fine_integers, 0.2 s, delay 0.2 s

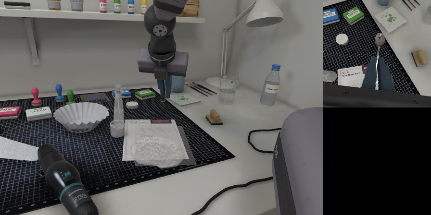R 427 -441 109, 10 -57 -82, -98 -17 0, 6. Camera 209 214 356, 30 -87 -40, -93 -35 5
42733,-44083,10906,20464,-17189,6520,625

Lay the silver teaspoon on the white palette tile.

42677,-54272,8392,20011,-16625,7321,0
